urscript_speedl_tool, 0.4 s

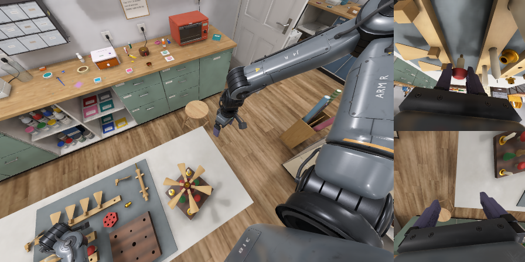R 132 562 351, 0 100 0, -72 0 -69, 94. L -652 792 -119, -59 79 -14, 23 0 -97, 34. Base. Camera 860, 0 86 51, 100 0 0

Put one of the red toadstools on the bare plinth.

speedl(in_tool([0.000, 0.000, 0.000, 0.00, 0.00, 0.00]), a=5) # right
rq_move(0) # right
speedl(in_tool([-0.033, -0.009, -0.146, 0.19, 0.00, 0.24]), a=5) # left
rq_move(255) # left
set_base([0.000, 0.000, 0.000])
